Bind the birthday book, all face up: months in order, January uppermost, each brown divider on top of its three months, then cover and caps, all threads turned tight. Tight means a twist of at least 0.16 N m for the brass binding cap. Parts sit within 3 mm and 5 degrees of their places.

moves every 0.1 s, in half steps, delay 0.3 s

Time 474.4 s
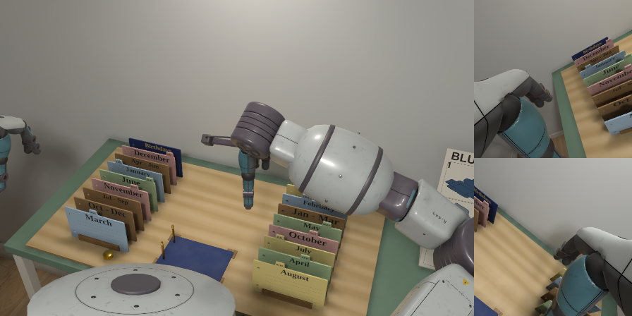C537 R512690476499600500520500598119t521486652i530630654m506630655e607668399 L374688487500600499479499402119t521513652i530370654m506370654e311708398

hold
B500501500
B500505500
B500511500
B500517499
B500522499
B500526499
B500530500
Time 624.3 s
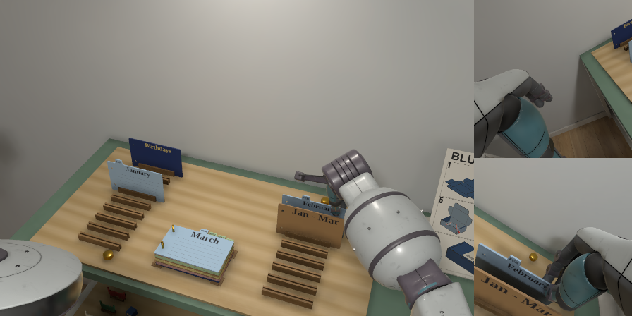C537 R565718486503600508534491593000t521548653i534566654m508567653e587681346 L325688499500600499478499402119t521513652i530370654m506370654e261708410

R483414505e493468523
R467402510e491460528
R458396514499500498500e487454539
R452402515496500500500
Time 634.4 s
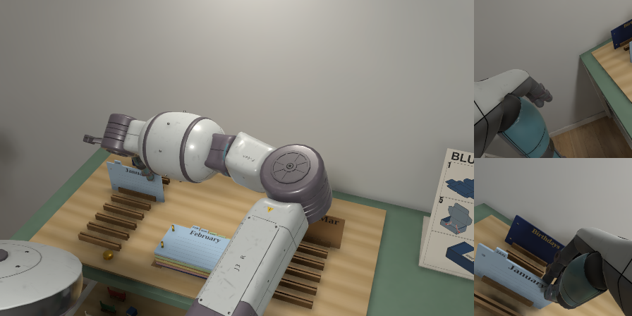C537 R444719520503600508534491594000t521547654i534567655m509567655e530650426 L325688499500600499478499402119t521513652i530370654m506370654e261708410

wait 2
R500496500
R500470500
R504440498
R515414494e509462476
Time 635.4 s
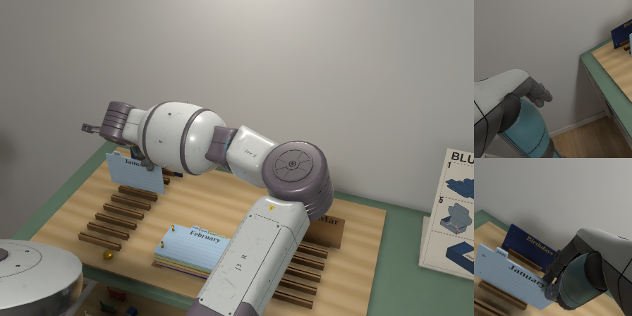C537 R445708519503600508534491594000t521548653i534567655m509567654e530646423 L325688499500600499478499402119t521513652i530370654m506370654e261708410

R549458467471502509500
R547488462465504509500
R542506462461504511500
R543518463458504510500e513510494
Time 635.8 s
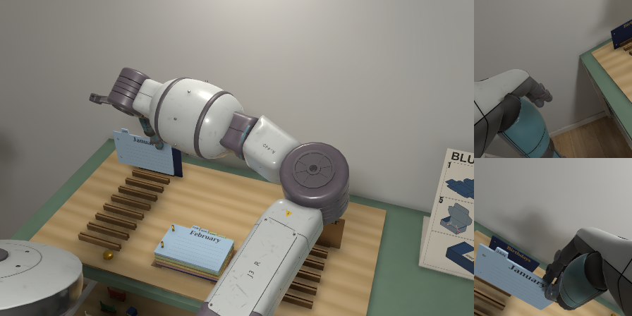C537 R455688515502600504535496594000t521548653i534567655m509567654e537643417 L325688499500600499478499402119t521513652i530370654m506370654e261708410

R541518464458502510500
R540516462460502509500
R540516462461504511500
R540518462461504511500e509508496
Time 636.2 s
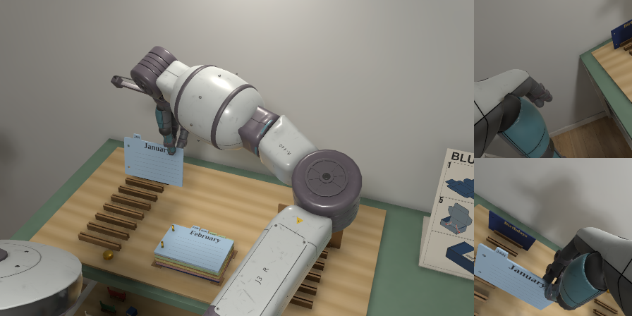C537 R464688505494597477537523590000t521548653i534567655m509567654e541645414 L325688499500600499478500402119t521513652i530370654m506370654e261708410

R541520464458504510500e505506498
R540518462458504510500
R540520462460504509500
R540520462460504509500
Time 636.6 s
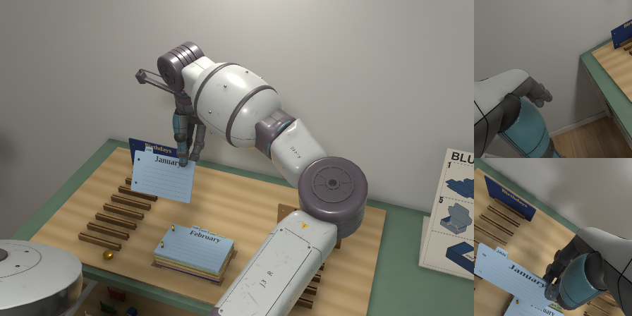C537 R472691496486586452536550579000t521548653i534567655m509567654e544648414 L325688499500600499478500402119t521513652i530370654m506370654e261708410

R540522462458502510500e507526506
R538528468459502512500e504512500
R535534471461504511500e500500500
R531542477460504509500e494506507
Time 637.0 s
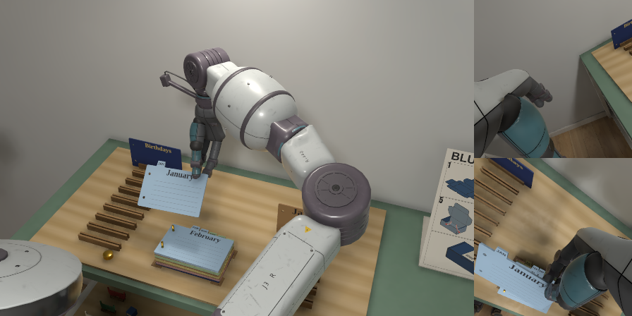C537 R480694487479568430533573560000t521548653i534567655m509567654e546652414 L325688499500600499478499402119t521513652i530370654m506370654e261708410

R527548482460502509500e483502516
R525556487460502509500t501513495e471488519
R521556488461504511500e458472523
R519554489463504510500e445466529
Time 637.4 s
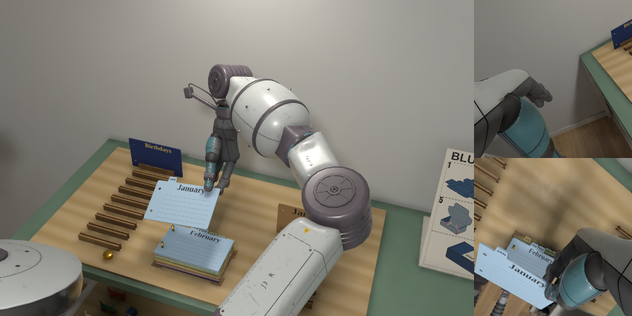C537 R487699480472543414528589536000t521548653i534567655m509567654e546654414 L325688499500600499478500402119t521513652i530370654m506370654e261708410

R519552489468502508500e438468532
R514548492480502504500e458488528
R509544496490502502500e487512515
R505530498496500502500e501516506
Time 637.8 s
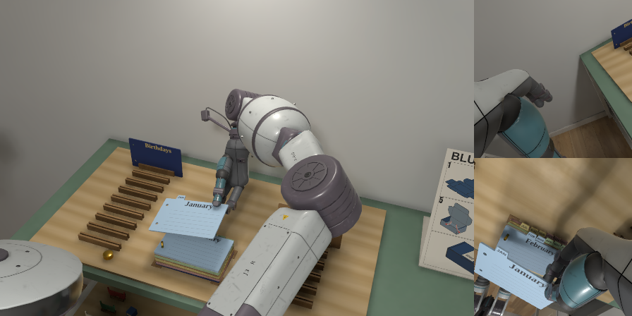C537 R492710477468514406521597508000t521548653i534567655m509567654e538650419 L325688499500600499478499402119t521513652i530370654m506370654e261708410

R504516498e503512503
Re504506500
hold
hold
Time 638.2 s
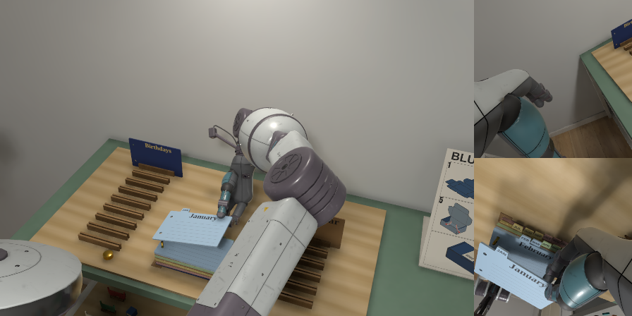C537 R494718475467503406518598497000t521548653i534567655m509567654e533650423 L325688499500600499478499402119t521513652i530370654m506370654e261708410

hold
R501508497501502497500
R501516493e516512493
R500518496t500512496e519522494
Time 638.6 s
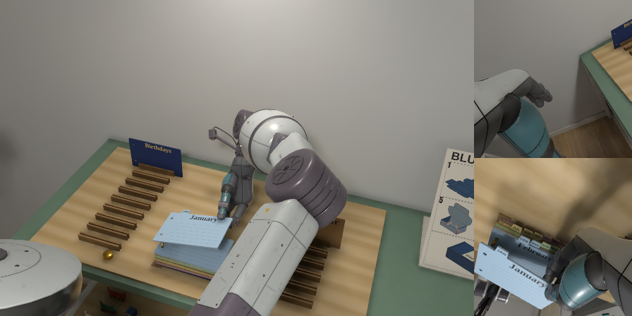C537 R494718475467504406518598497000t521548653i534567655m509567654e533651423 L325688499500600499478499402119t521513652i530370654m506370654e261708410

R502516499e513524501
R500512500e510520502
R500512500e511520500
R500514500e513524499
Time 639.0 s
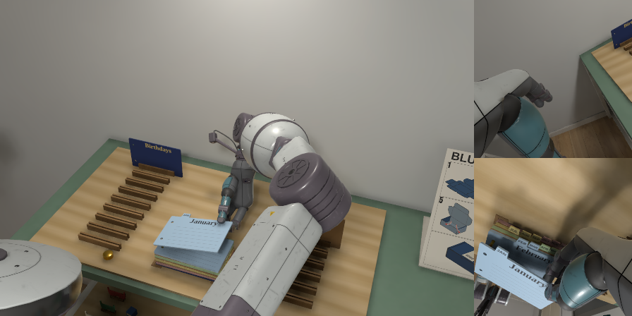C537 R494721474466505406520598498000t521548653i534567655m509567654e536653423 L325688499500600499478499402119t521513652i530370654m506370654e261708410

R500516500e512522497
R500510500e507512497
hold
hold
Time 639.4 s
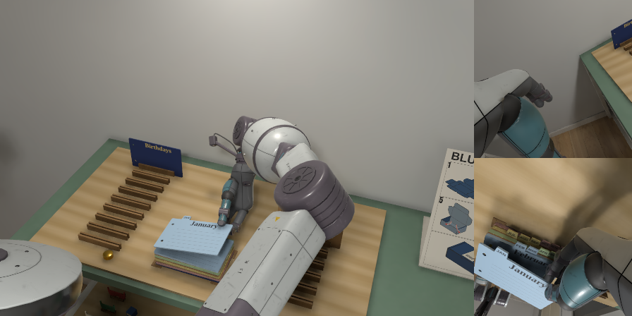C537 R494724475466505406520598498000t521548653i534567655m509567654e538658423 L325688499500600499478500402119t521513652i530370654m506370654e261708410

hold
R500504500
Rt500509497i499495498m499496498
R500500500t500503499i500498499m500498499
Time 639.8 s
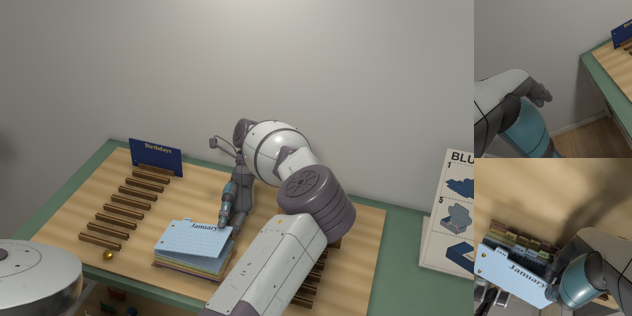C537 R494725474466505406520598498000t521548653i534567655m509567654e539659423 L325688499500600499478499402119t521513652i530370654m506370654e261708410

R500494500t500499500i500501500m500501500
R500492500
R500492500504500498500i500501500m500501500
R499494498514500496500t500499500i500501500m500501500e517490484
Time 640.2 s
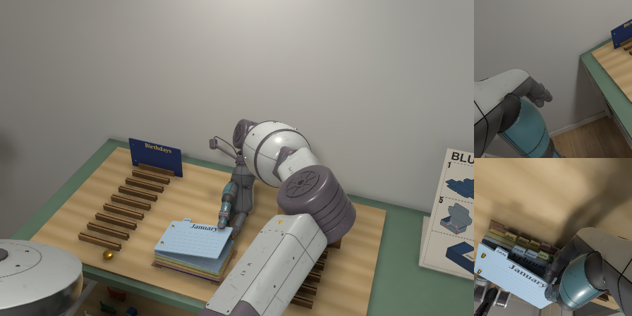C537 R494726475466504406520598498000t521548653i534567654m509567654e539660423 L325688499500600499478499402119t521513652i530370654m506370654e261708410

R499494494525500493500t500497500i500503500m500503500e536490469
R500496491534500492500t500494500i500507500m500508500
R498496490538500492500i500506500m500506500
R496498491539498494500t500497500
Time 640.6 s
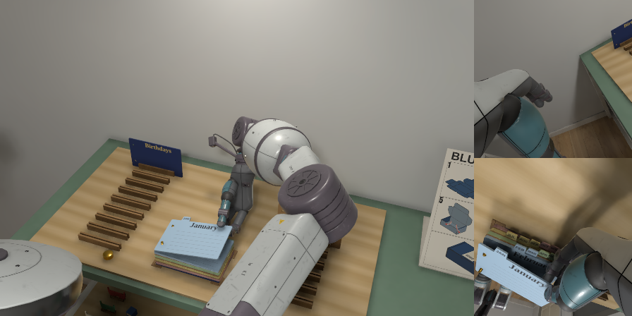C537 R494724475466509406521598502002t521546653i534569655m509569654e540658421 L325688499500600499478499402119t521513652i530370654m506370654e261708410

R497500493539498494500e548490446
R500502496539498494500e547498448
R505502502539498494500
R510496517537496495500e535504460
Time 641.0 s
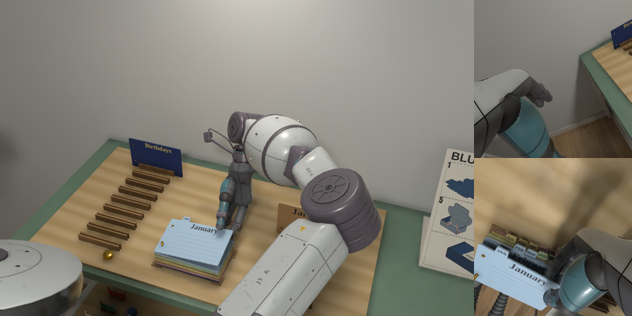C537 R494725473468534412526593527014t521541653i534575655m509575655e549653411 L325688499500600499478499402119t521513652i530370654m506370654e261708410

R517488529538496492500e531510467
R529466531537498490500e532510464
R538438527537498490500e533504457
R545424522537496490500e533496450
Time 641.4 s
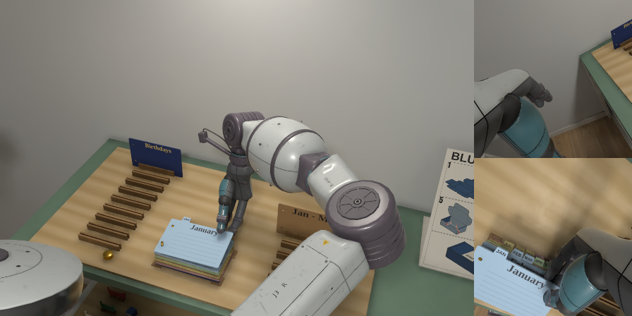C537 R495725475473559424529580552014t521541653i534575655m509575655e557653402 L325688499500600499478499402119t521513652i530370654m506370654e261708410

R549428516536496488500e534506452
R559440511536498486500e540522447
R574456504536498486500e548532435
R592470494535498489500e551534423
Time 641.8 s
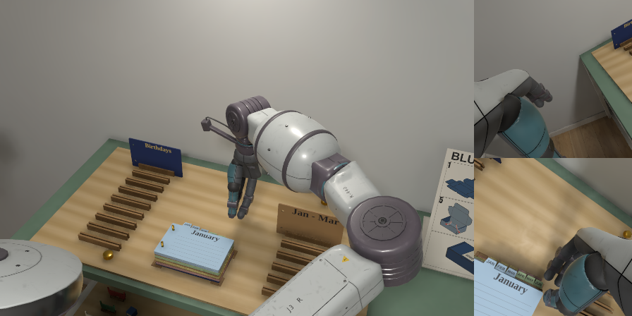C537 R502716482479579443533561572014t521541653i534575655m509575655e564654393 L325688499500600499478499402119t521513652i530370654m506370654e261708410

R603480485533496490500e553550417
R607488481533498490500
R607494481533498490500
R607492481532498488500
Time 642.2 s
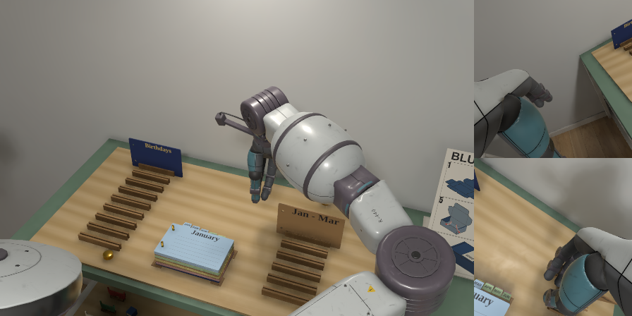C537 R518705484488593465536537586014t521541653i534575655m509575655e573659380 L325688499500600499478499402119t521513652i530370654m506370654e261708410

R606496482532498488500
R597508481528498490500e526538405
R585524480525498491500e519534410
R563534483517498495500e514536433
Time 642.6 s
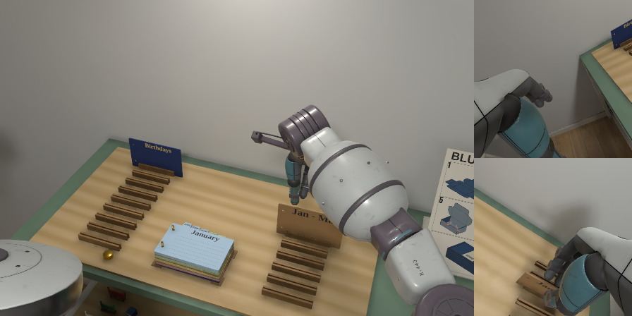C537 R541703481496599489536512592014t521541653i534575655m509575655e583670360 L325688499500600499478500402119t521513652i530370654m506370654e261708410

R540538487510498498500e508532455
R519524494e504516479
R505510498502500499500e500502491
hold
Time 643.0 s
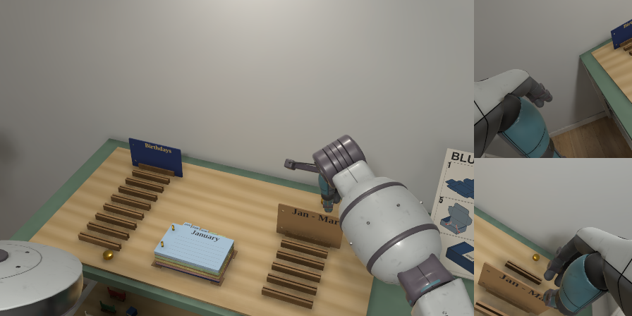C537 R559707477502600506535493593014t521541653i534575655m509575655e587678342 L325688499500600499478500402119t521513652i530370654m506370654e261708410

hold
R500518500
R500538500
R500542500
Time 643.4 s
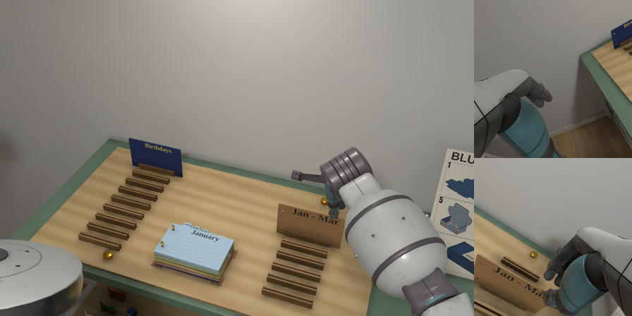C537 R562710477503600509534491593014t521541653i534575655m509575655e588679339 L325688499500600499478499402119t521513652i530370654m506370654e261708410

R500532500
R500516500
hold
hold
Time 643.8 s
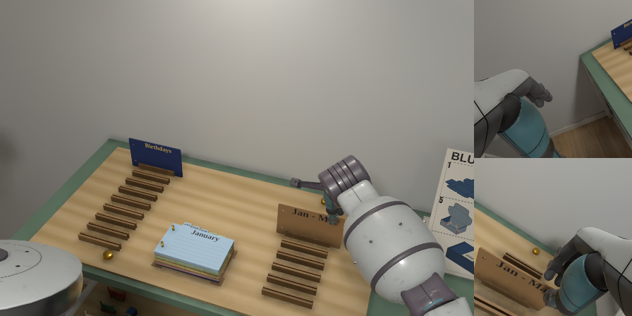C537 R562716477503600508534491593014t521541653i534575655m509575655e588681338 L325688499500600499478499402119t521513652i530370654m506370654e261708410

Rt501501500i500498500m500498500
R500502500t501504500i500495500m500495500
Ri500495500m500495500
Rt500504500i500494500m500495500
Rt500504500i500494500m500495500
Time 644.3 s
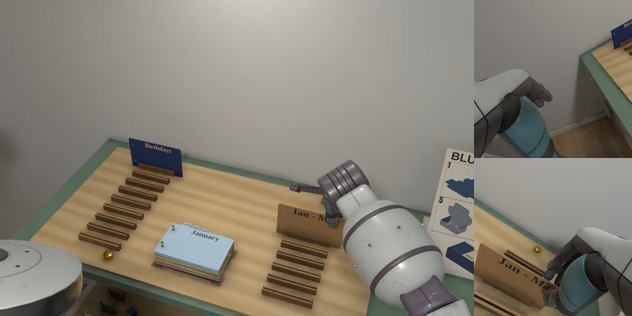C537 R562718477503600509534491593014t521541653i534575655m509575655e588682338 L325688499500600499478499402119t521513652i530370654m506370654e261708410

Ri500494500m500495500
Rt500504501m500495500
Rt500502499i499498499m500499499
Rt501508497i498496498m499497498
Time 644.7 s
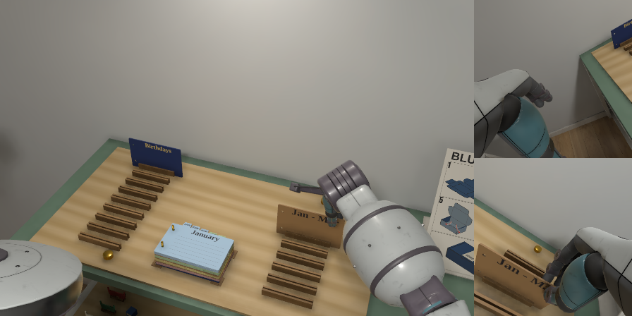C537 R562718477503600508534491593003t522545653i534568655m509569655e588682338 L325688499500600499478499402119t521513652i530370654m506370654e261708410

Rt501513495i498494497m499495496
Rt501513495
Rt501513495i499493497m499494497
R500500500t502513496
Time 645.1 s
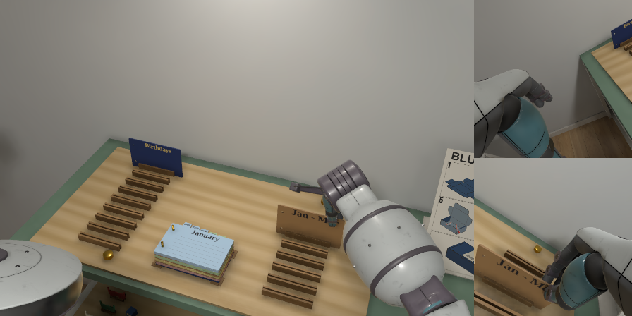C537 R562718477503600508534491593000t522546653i534566655m509567655e588682338 L325688499500600499478499402119t521513652i530370654m506370654e261708410

hold
R500496500
R498472501
R496440502
R483414505
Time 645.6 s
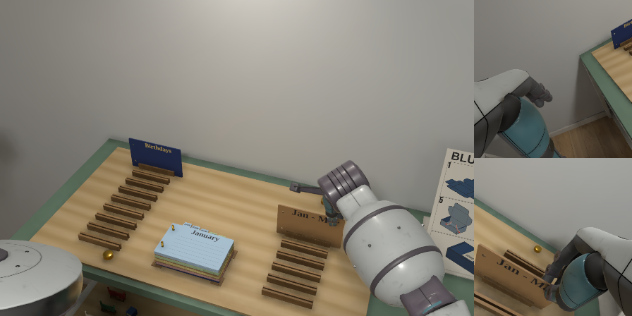C537 R562718477503600508534491593000t521547653i534566654m508566654e588682338 L325688499500600499478499402119t521513652i530370654m506370654e261708410

R469402509e492464536
R458396514e490460546
R453400517496502500500e487466560
R444428512484502503500e482464574
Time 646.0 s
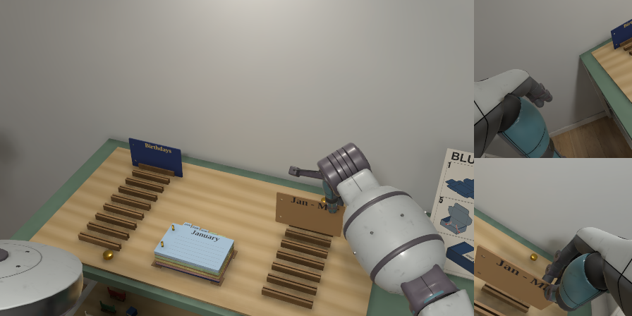C537 R560705478503600509534491593000t521548653i534566654m508566654e587679340 L325688499500600499478499402119t521513652i530370654m506370654e261708410

R438460508471502509500e476452579
R436488504465502509500e473456578
R439504501460504509500
R443514499460504509500
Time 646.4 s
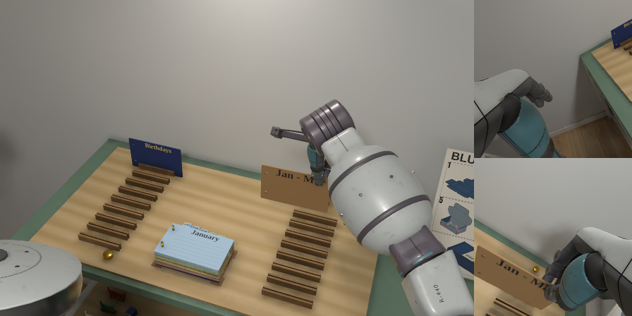C537 R549687480501600501535498594000t521548653i534566654m508566654e585672352 L325688499500600499479499402119t521513652i530370654m506370654e261708410

R443514499461504511500
R443516499461504511500
R443516499461504511500e463472569
R443516499461502511500e460468564
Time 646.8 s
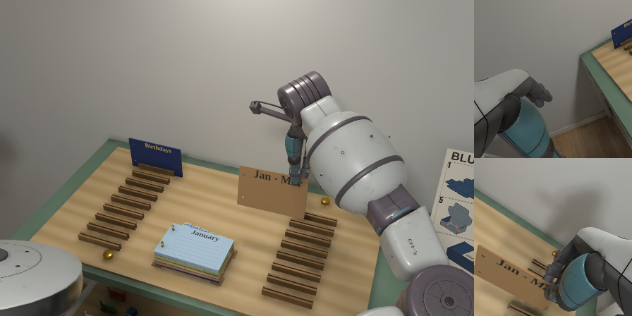C537 R536688479494596474537527589000t521548653i534566654m508566654e579664368 L325688499500600499478499402119t521513652i530370654m506370654e261708411

R442514497460502509500e459474564
R442518497460504509500
R443518499461504511500
R445520498461504511500
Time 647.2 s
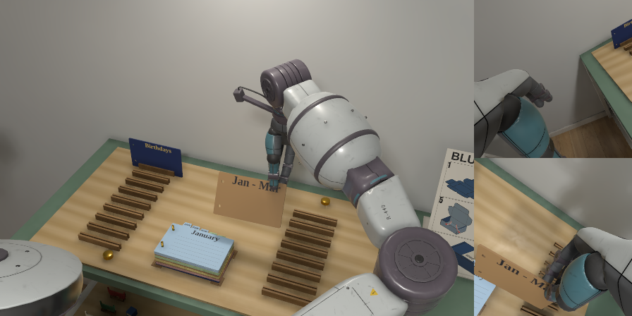C537 R523691477485584448536553577000t521548653i534566654m508566654e572658382 L325688499500600499478499402119t521513652i530370654m506370654e261708410

R446520496461504511500e461498555
R448526497461504511500e458488549
R453530499463504510500e456476544
R461540502463502510500e450472546
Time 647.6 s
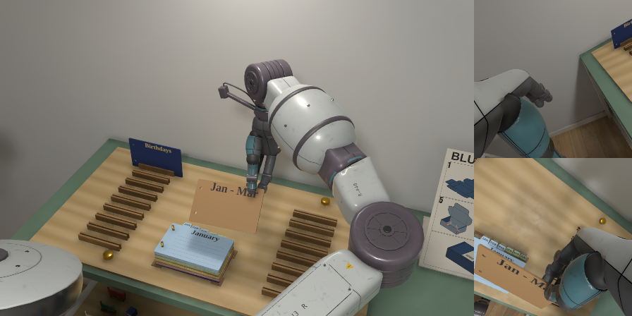C537 R511694475478565427533575557000t522548653i534566654m508566654e563658396 L325688499500600499478499402119t521513652i530370654m506370654e261708410

R467546504463502510500e446472546
R472554506461504511500e440476548
R476554506463504510500e433474552
R478554505465504509500e426476555
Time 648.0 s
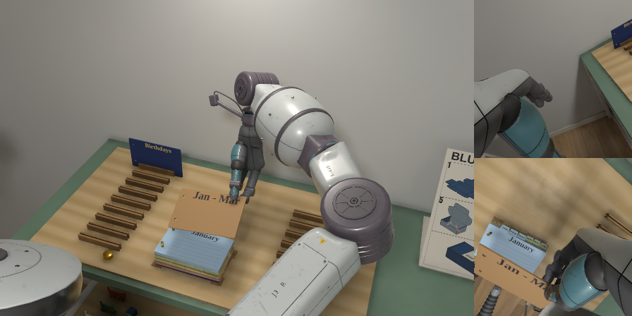C537 R501701474473540412528590533000t522548653i534566654m508566654e554654406 L325688499500600499479499402119t521513652i530370654m506370654e261708410

R479552503468504508500t501513496i498492498m500495498e422478552
R486546502478504505500e447496539
R492542501488502503500e476514524
R500530500e497520512
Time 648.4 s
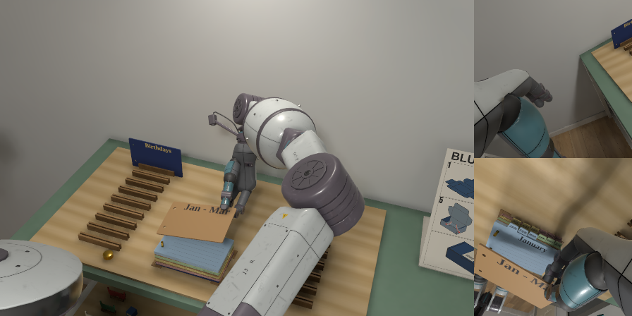C537 R496711475468512406521598505000t522548653i534566654m508566654e540649417 L325688499500600499479499402119t521513652i530370654m506370654e261708411

R502516499e504514505
Re506506499
hold
hold
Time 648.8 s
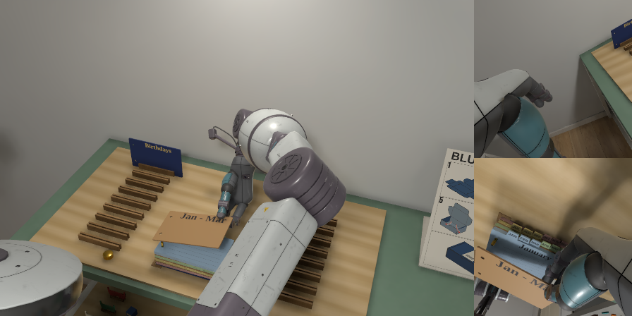C537 R494718475467503406519598497000t521547653i534565655m509566654e533650423 L325688499500600499478499402119t521513652i530370654m506370654e261708410

hold
R501510497498504495500
R502518495496506491500e508512499
R501520497497504493500e511520500
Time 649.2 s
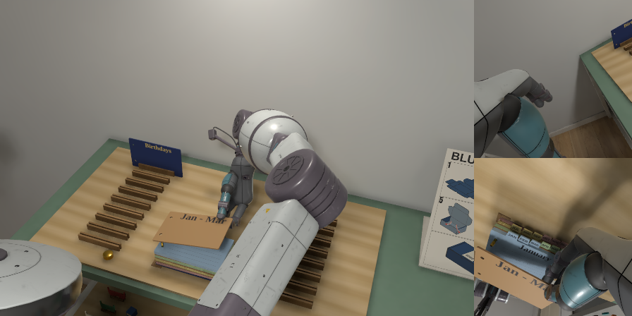C537 R494718475467504406519598497000t521547653i534565655m509566654e534651423 L325688499500600499478499402119t521513652i530370654m506370654e261708410

R502516499e512518497
R500514500
R500512500
R498512501
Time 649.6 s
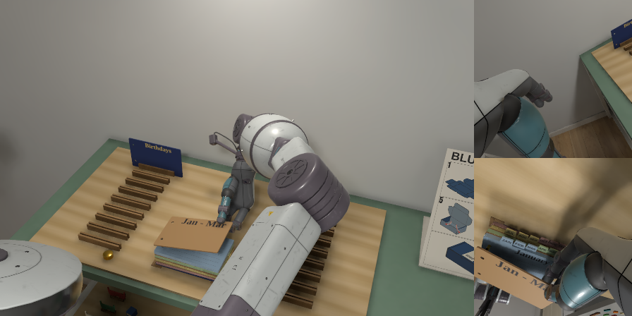C537 R494722475464504407524597495000t521547653i534565655m509566654e535653423 L325688499500600499478499402119t521513652i530370654m506370654e261708410

R500514500e509518500
hold
R502504499
hold
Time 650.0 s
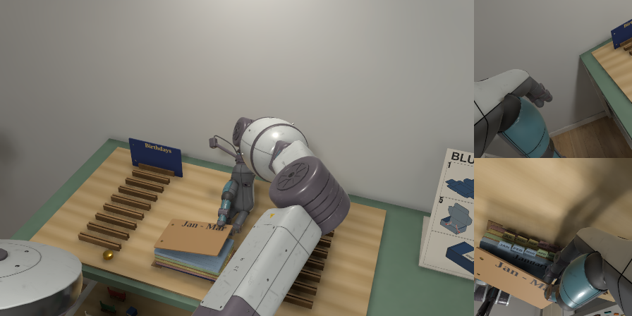C537 R494724475464504407524597495000t521547653i534565655m509566654e536656424 L325688499500600499478499402119t521513652i530370654m506370654e261708410

hold
R500496500t500507498i499497499m500497499
R500494500t501500500i500499500m500499500
R500492500t500499500i500501500m500501500
